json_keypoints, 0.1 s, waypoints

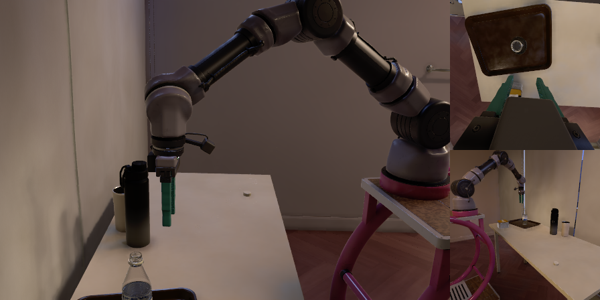R 900 73 297, 0 0 -100, -21 -98 0, 50. Camera 961 996 723, -18 -94 -29, -98 18 3
{"arm": {"points": [899.9, 72.9, 417.5, 907.3, 107.6, 297.6, 892.6, 39.1, 297.3]}}

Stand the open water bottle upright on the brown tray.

{"done": true}
